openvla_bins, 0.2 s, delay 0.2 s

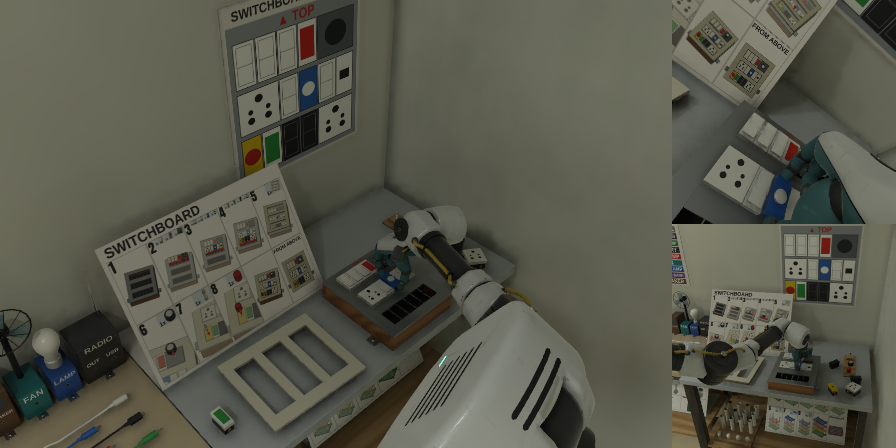R 117 116 1429, -2 79 61, -68 -46 58, 25, tips 14 19 124, 15 73 125, 6 45 63, -10 43 56, -22 42 51. Base. Camera 1051, 0 -78 -63

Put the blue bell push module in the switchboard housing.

128 126 128 128 128 128 31 126 112 131 126 143 131 128 128 128 128 128 128 128 128 128 128 128 128
